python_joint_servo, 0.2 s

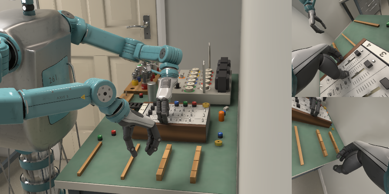R joints 84 69 -86 115 73 -49 15, 486 -259 133, 0 0 -100, 82 57 0, 25, tips 15 27 125, 24 67 125, 6 66 125. L joints 64 32 -61 91 85 -70 -44, 488 80 83, 4 0 -100, 1 100 0, 43, tips 16 -17 124, 24 -75 125, 7 -76 125. Torso joints 305. Base. Camera 733 -1155 643, -23 91 -36, 97 22 -6
right.servo_j([1.473, 1.204, -1.497, 2.011, 1.280, -0.853, 0.266])
right.gripper.move(0.025)
right.move_thumb(0.015, 0.027, 0.125)
right.move_index(0.024, 0.067, 0.125)
right.move_middle(0.006, 0.066, 0.125)
left.servo_j([1.117, 0.561, -1.067, 1.593, 1.487, -1.217, -0.765])
left.gripper.move(0.043)
left.move_thumb(0.016, -0.017, 0.124)
left.move_index(0.024, -0.075, 0.125)
left.move_middle(0.007, -0.076, 0.125)
torso.move(0.305)
base.move(0.000, 0.000, 0.000)

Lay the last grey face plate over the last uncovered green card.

right.servo_j([1.473, 1.204, -1.497, 2.010, 1.281, -0.853, 0.265])
left.servo_j([1.115, 0.560, -1.070, 1.591, 1.485, -1.215, -0.766])
left.gripper.move(0.045)
left.move_thumb(0.017, -0.016, 0.123)
left.move_index(0.024, -0.077, 0.125)
